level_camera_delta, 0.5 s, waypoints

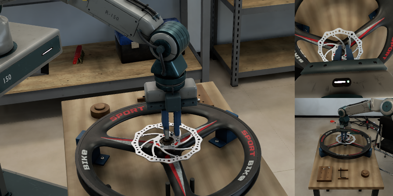R 26 636 944, 0 100 1, 99 0 11, 13. Camera 745, -2 50 86, 100 5 0

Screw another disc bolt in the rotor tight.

R500500500500582500490
